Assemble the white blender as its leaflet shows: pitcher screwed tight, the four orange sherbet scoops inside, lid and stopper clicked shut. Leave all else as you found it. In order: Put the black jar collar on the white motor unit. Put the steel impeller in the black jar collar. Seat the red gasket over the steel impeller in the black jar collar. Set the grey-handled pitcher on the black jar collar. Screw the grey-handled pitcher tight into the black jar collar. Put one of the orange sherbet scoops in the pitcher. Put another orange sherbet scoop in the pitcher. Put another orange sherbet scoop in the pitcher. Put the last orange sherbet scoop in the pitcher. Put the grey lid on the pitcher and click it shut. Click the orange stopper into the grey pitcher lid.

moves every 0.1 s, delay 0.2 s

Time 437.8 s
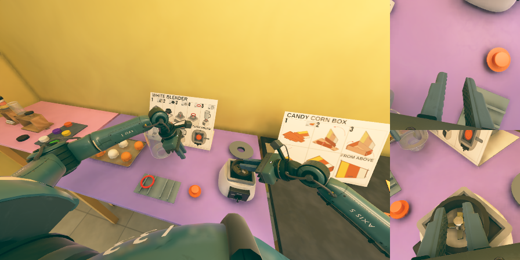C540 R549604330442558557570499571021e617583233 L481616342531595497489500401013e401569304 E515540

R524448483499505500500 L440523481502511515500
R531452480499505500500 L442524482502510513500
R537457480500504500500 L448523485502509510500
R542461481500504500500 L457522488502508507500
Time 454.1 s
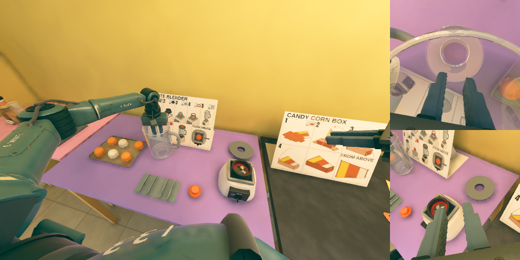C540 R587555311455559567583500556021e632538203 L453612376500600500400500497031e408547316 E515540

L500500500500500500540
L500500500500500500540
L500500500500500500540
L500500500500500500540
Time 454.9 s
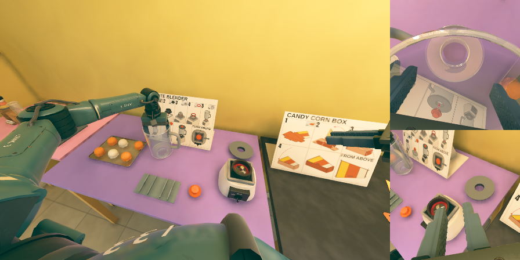C540 R587555311455559567583500556021e632538203 L453612376500600500400500497096e408547316 E515540

L500498500
L500490500500499500500
L503479499
L511468496501498500500
L520463491500496500500
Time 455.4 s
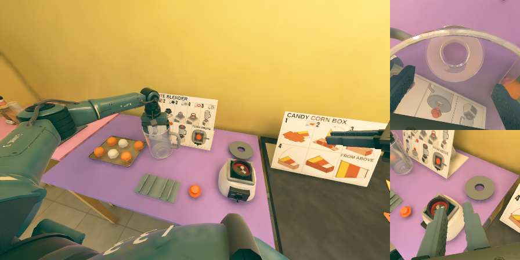C540 R587555311455559567583500556021e632538203 L453609375499600500400499496098e408545316 E515540

L530464488500495500500
L537469485500496499500e513485508
L541473482500496499500
L542476481500496500500
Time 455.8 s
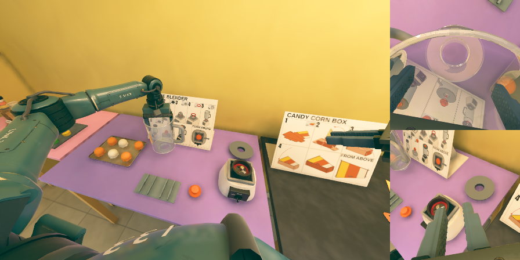C540 R587555311455559567583500556021e632538203 L463595371499600500400499491098e411540318 E515540

L543479480500496500500
L543480481500496500500
L543481480500496499500
L544483480500496499500
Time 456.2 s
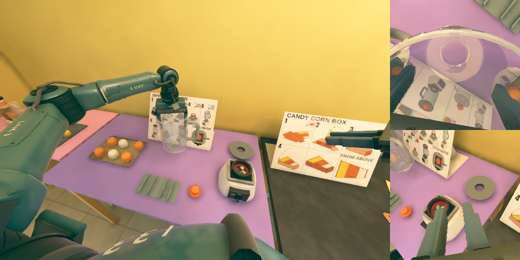C540 R587555311455559567583500556021e632538203 L481586363499600501401500485098e420536322 E515540

L544484479500496500500
L544484479500496500500
L544485479500496499500
L544486479500496499500
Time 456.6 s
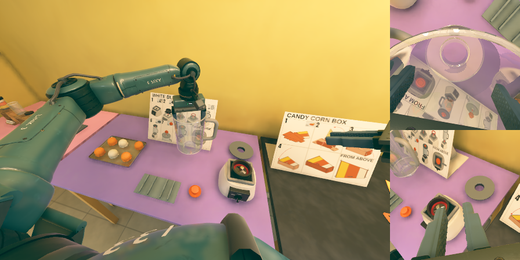C540 R587555311455559567583500556021e632538203 L499579354499600500402499479098e433533325 E515540

L545487478500496500500
L545488478500495500500
L545489478500495499500
L545491479500496499500
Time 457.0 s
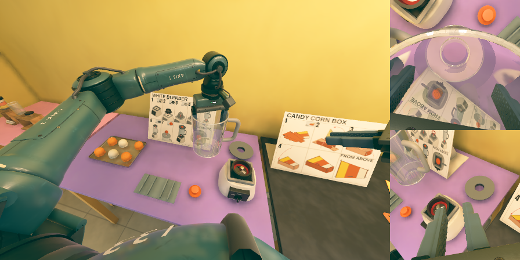C540 R587555311455559567583500556021e632538203 L518574345499600500404500473098e449530326 E515540

L546493478500496499500
L545496479500495500500
L541501481501495500500
L534507484501495499500
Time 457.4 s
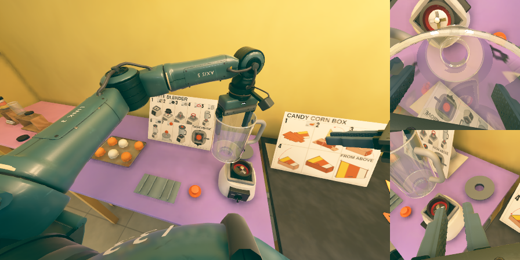C540 R587555311455559567583500556021e632538203 L537571336500600500406500466098e466528323 E515540

L522512490500496499500
L511513495500497499500
L503508499
hold
